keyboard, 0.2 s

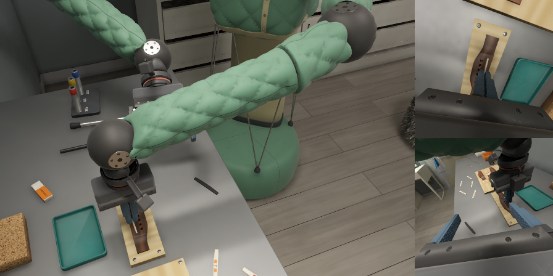R -90 561 581, 18 42 -89, -98 1 -20, 110. L -157 656 449, 0 100 -1, -91 0 -41, 2. Camera 690, 0 69 72, 100 0 0

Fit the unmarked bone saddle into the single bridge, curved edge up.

L> z18
